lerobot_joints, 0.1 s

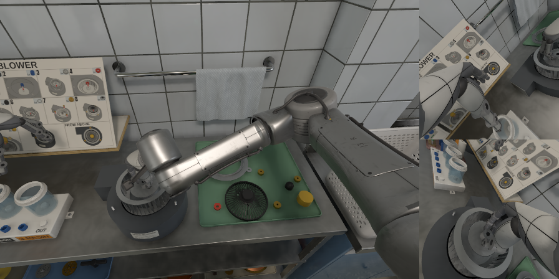R joints 80 23 -90 115 37 -65 79, 507 163 148, -1 0 -100, 73 69 0, 19, tips 16 33 134, 26 70 135, 6 68 135, -11 47 60. L joints 32 107 -40 129 82 -39 26, 533 440 278, 1 0 -100, -94 34 0, 104, tips 9 10 133, 25 -112 135, 6 -113 135, -11 -113 131. Torso joints 747. Base. Camera 138 -4 660, 72 -7 -69, -9 -100 0
{"right_j1.pos": 79.7, "right_j2.pos": 23.2, "right_j3.pos": -90.3, "right_j4.pos": 115.4, "right_j5.pos": 37.1, "right_j6.pos": -65.3, "right_j7.pos": 78.9, "right_grip.pos": 19, "right_thumb_x.pos": 15.7, "right_thumb_y.pos": 33.2, "right_thumb_z.pos": 133.9, "right_index_x.pos": 25.8, "right_index_y.pos": 69.8, "right_index_z.pos": 135.4, "right_middle_x.pos": 6.4, "right_middle_y.pos": 67.9, "right_middle_z.pos": 135.1, "right_ring_x.pos": -11.1, "right_ring_y.pos": 46.7, "right_ring_z.pos": 60.4, "left_j1.pos": 32.5, "left_j2.pos": 106.7, "left_j3.pos": -40.2, "left_j4.pos": 128.5, "left_j5.pos": 82.3, "left_j6.pos": -38.6, "left_j7.pos": 25.9, "left_grip.pos": 100, "left_thumb_x.pos": 8.8, "left_thumb_y.pos": 10.0, "left_thumb_z.pos": 133.1, "left_index_x.pos": 24.9, "left_index_y.pos": -112.4, "left_index_z.pos": 134.9, "left_middle_x.pos": 6.5, "left_middle_y.pos": -112.6, "left_middle_z.pos": 135.3, "left_ring_x.pos": -11.3, "left_ring_y.pos": -113.2, "left_ring_z.pos": 131.3, "t1.pos": 746.9, "forward.pos": 0.0, "left.pos": 0.0, "turn_left.pos": 0.0}

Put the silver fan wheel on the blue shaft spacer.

{"right_j1.pos": 78.7, "right_j2.pos": 22.8, "right_j3.pos": -90.8, "right_j4.pos": 114.9, "right_j5.pos": 35.9, "right_j6.pos": -65.0, "right_j7.pos": 78.9, "right_grip.pos": 4, "right_thumb_x.pos": 15.7, "right_thumb_y.pos": 51.2, "right_thumb_z.pos": 127.8, "right_index_x.pos": 24.0, "right_index_y.pos": 59.4, "right_index_z.pos": 132.4, "right_middle_x.pos": 6.3, "right_middle_y.pos": 59.4, "right_middle_z.pos": 132.0, "right_ring_x.pos": -11.1, "right_ring_y.pos": 46.8, "right_ring_z.pos": 60.4, "left_j1.pos": 32.5, "left_j2.pos": 106.7, "left_j3.pos": -40.2, "left_j4.pos": 128.6, "left_j5.pos": 82.3, "left_j6.pos": -38.6, "left_j7.pos": 25.9, "left_grip.pos": 100, "left_thumb_x.pos": 8.8, "left_thumb_y.pos": 10.0, "left_thumb_z.pos": 133.1, "left_index_x.pos": 24.9, "left_index_y.pos": -112.4, "left_index_z.pos": 134.9, "left_middle_x.pos": 6.5, "left_middle_y.pos": -112.6, "left_middle_z.pos": 135.3, "left_ring_x.pos": -11.3, "left_ring_y.pos": -113.2, "left_ring_z.pos": 131.3, "t1.pos": 747.0, "forward.pos": -0.1, "left.pos": 0.0, "turn_left.pos": 0.0}
